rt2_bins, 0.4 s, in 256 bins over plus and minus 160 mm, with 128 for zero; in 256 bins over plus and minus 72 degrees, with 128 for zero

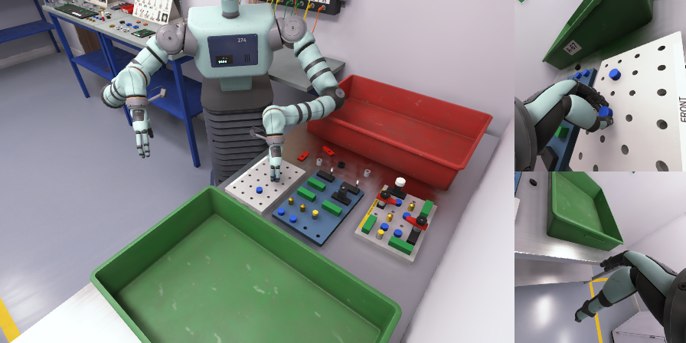R 508 -292 192, 0 1 -100, 100 0 0, 81, tips 13 -10 103, 18 89 104, 3 90 105. L 528 107 29, 0 0 -100, -100 -3 0, 16, tips 13 -25 104, 20 -52 106, 5 -54 105. Base. Camera 1327 1 783, -74 4 -67, 8 100 -3

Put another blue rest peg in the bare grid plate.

0 128 128 128 128 128 128 0 128 128 128 128 128 128 128 128 128 128 128 128 128 128 128 179 128 133 128 128 123 128 128 124 128 128 128 128
